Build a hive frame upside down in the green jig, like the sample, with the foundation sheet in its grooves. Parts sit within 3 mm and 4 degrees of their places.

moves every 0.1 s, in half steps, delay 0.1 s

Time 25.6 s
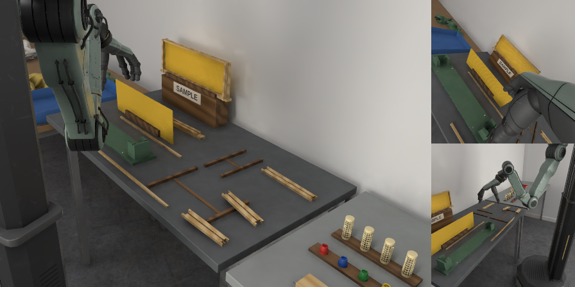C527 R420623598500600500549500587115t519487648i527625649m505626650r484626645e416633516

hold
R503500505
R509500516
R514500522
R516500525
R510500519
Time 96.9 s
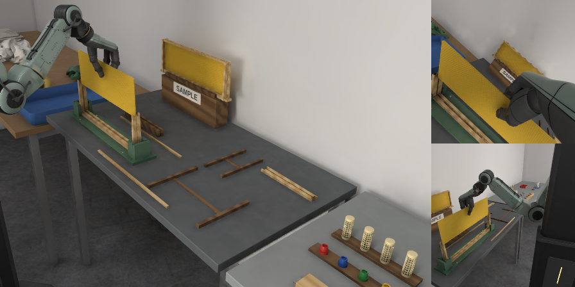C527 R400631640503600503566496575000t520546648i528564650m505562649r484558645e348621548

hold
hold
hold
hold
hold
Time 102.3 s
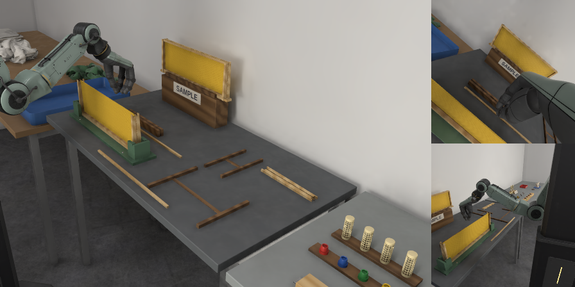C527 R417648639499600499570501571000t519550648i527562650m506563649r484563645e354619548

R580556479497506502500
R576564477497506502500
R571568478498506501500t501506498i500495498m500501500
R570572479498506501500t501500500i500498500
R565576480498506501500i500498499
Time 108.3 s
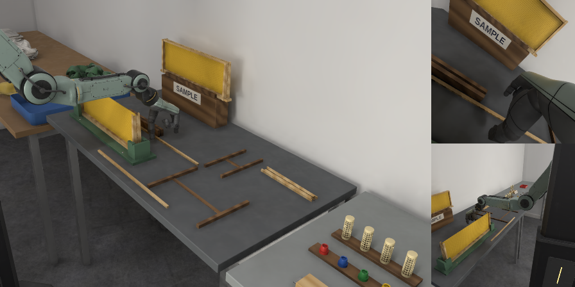C527 R454685629499600500581501558054t519507649i519608650m508552590r487549580e370613551

R492530506t501510489i500490494
R500518500t502511482i501489488
Rt502507487i502490484
R500500500t501506490i502491486
Rt501506496i502491492
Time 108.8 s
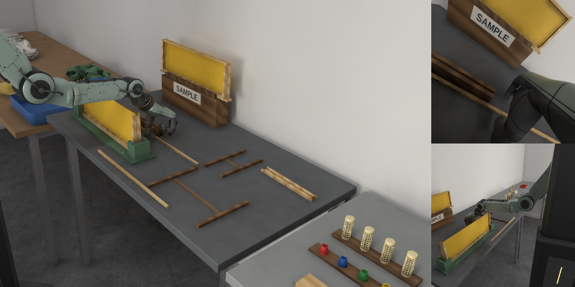C527 R453690630500600500582500557031t522522631i521591634m508552590r487549580e370613551

Rt500509497i501490496
Rt500510499i501491499
Rt500507500i501495500
Ri501495500
Rt501504500i501495500
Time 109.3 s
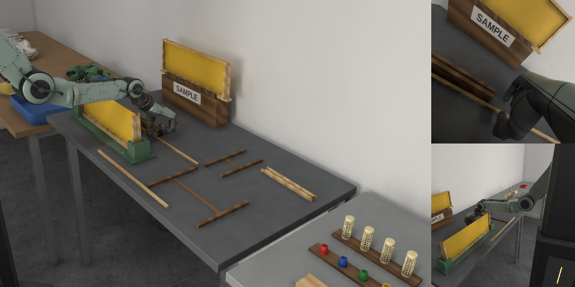C527 R453690630500600500582500557014t522533629i523579631m508552590r487549580e370613551

Rt500496499i500498499
Rt500496500i499500500
Rt500499500i500499500
Rt500503500
Rt500505500
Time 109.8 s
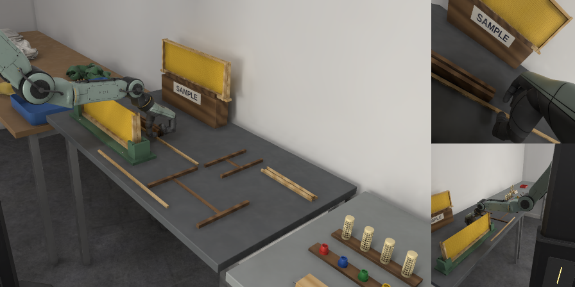C527 R453690630500600500582500557012t522533629i524576630m508552590r487549580e370613551

Rt500505500
Rt500503499i500497499m500500499r500500499
R500506500t500499500i500499500m499500500r500499500
R500514497t500498500r500499500
R500520497500502500500t500502499i500497499m500500499r500500499
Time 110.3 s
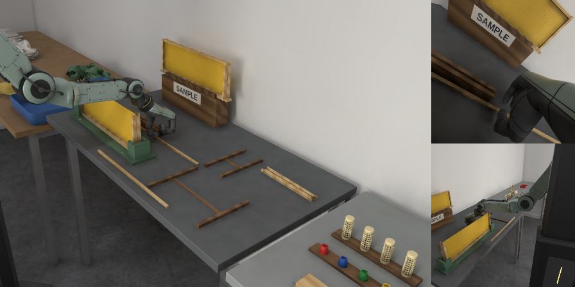C527 R453691630500600500582500557009t522535628i524574630m508552589r487548580e370612552

R500524497t500501500i500501500m501500500r500501500
R499520498i500499500
R500514500t500500501i500502501m500500501r500500501
hold
hold
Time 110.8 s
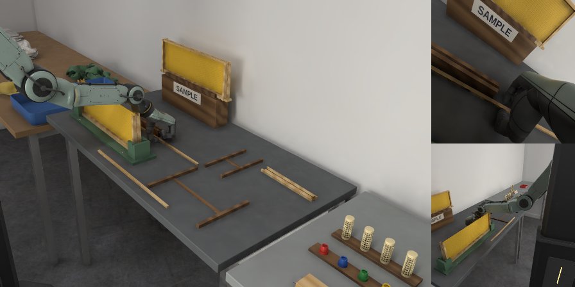C527 R454696629500600500583500556007t522537629i524574630m508552590r487548580e371611553

hold
R500502500t500502500i500499501
Rt500505500i500496501
Rt500505500
Rt500504500i500495500
Rt500503500i501495500
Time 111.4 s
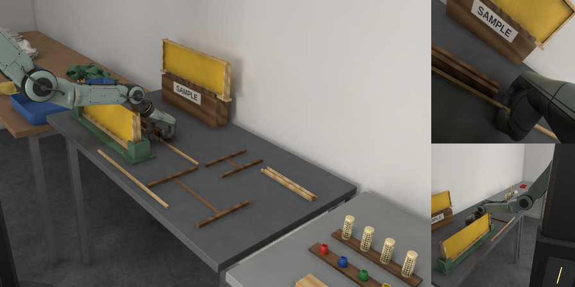C527 R454696630500600500583500556000t522542629i524570631m508552590r487548580e371611553

Rt500503500i501495500
Rt500503500i501495501
Rt500502498i500498499r500500499
Rt501508495i501493495m500500497r500500497
Rt502514491i502488491m500499496r500500496
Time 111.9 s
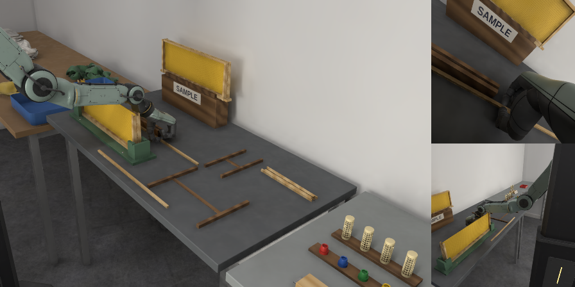C527 R454696629500600500583500556000t522544628i525566630m508552589r487548579e371611553

R500496500t502514492i503487492
R499482498t502515492i503486492m500500496r500500496
R500466500m500500496
R500460500m500500496r500500497
R500462500m500500496r500501497
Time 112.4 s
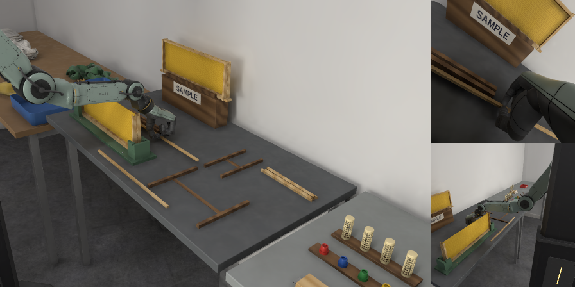C527 R453690629500600500583500556000t522544628i525566630m508552582r487549573e370613551

R500476500
Rm500500496r500501497
hold
Rm500501497r500501497
R497496502
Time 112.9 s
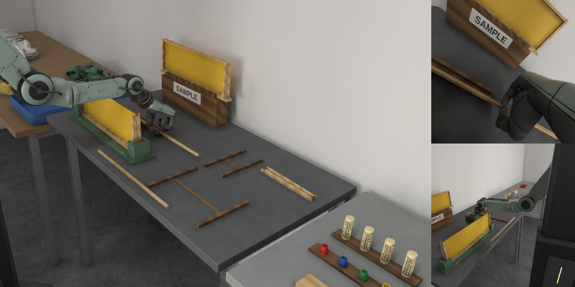C527 R453687629500600500583500556000t522544628i525566630m508552577r487550569e369613551

R486480505
R473462511t502515492m500501499r499501499
R457444516500500497500
R446430521502500496500
R440424523
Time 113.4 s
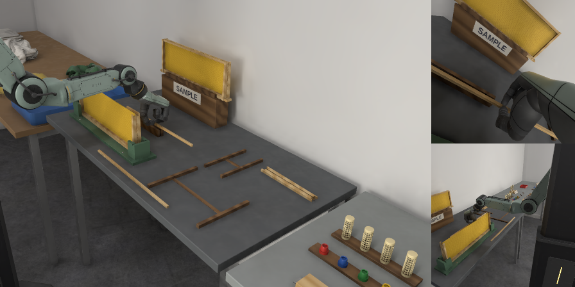C527 R445675633502600501583498556000t522544628i525566630m508554576r486551567e362617549

R435422524502500499500
R433424524503500498500
R430428523
R425432520502500499500
R419438516503500498500
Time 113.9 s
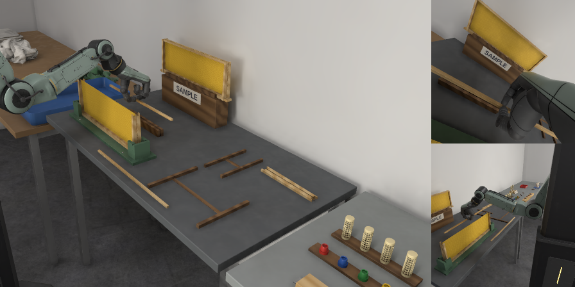C527 R426654639505600504583494556000t522544628i525566630m508554576r486551567e353620548

R410452511505500496500
R405466504505500496500
R403486498504500495500
R414502496505498494500
R443520498505498496500
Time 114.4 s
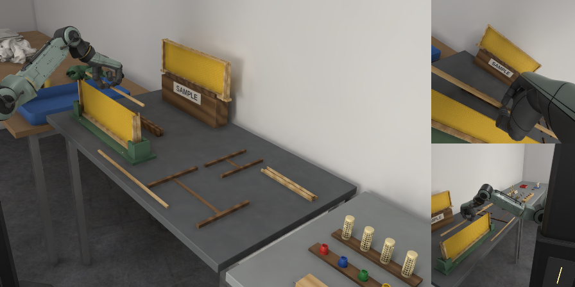C527 R401646640511599509582486555000t522544628i525566630m508554576r486551567e341624540

R474528499503500500500
R493522500
hold
hold
R499500498
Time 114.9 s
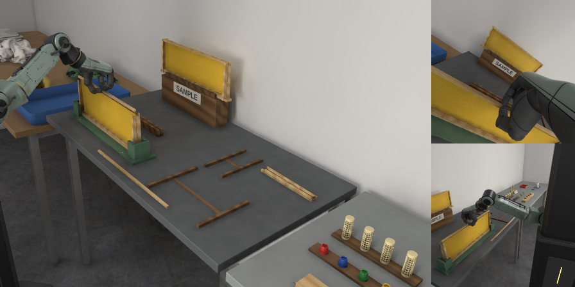C527 R398651640511599510582485555000t522544628i525566630m508554576r486551567e339625538

hold
hold
hold
R500502500500502500500t502515493i503485491
R498504501
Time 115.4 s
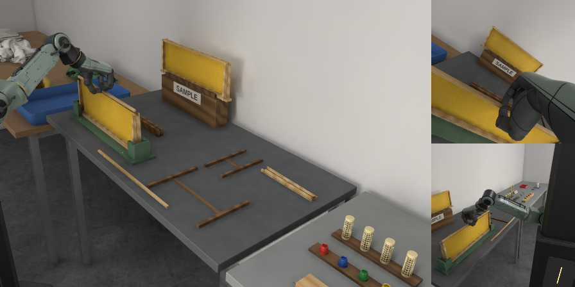C527 R398651640511599510582485555000t522544628i525566631m508554576r486551567e339625537

R498506501
R500504500
hold
hold
R500502497
R500504497
